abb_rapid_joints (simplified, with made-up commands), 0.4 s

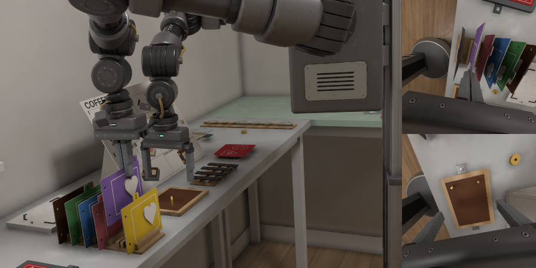R joints 96 -3 -117 96 -63 2 -70, 460 1 82, 2 0 -100, 98 -20 1, 110. L joints 109 25 -122 110 -62 11 69, 486 204 159, -4 0 -100, 97 -22 -4, 1. Torso joints 762. Base. Camera 42 1255 499, 24 -94 -24, -97 -23 -8
T_ROB_R: MoveAbsJ [95.8,-3.4,-116.5,95.6,-62.6,2.4,-69.8], v10, fine, tool0;
T_ROB_R: g_MoveTo 110.0;
T_ROB_L: MoveAbsJ [109.2,25.2,-122.3,110.4,-62.4,10.5,69.3], v10, fine, tool0;
T_ROB_L: g_MoveTo 0.8;
Set_torso [762.3];
Set_base [0.0,0.0,0.0];

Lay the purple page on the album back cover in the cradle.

T_ROB_R: MoveAbsJ [100.9,-4.0,-115.0,106.4,-62.8,-7.1,-69.2], v150, fine, tool0;
T_ROB_L: MoveAbsJ [114.9,23.8,-120.3,105.0,-66.0,25.3,70.5], v200, fine, tool0;
T_ROB_L: g_MoveTo 0.0;
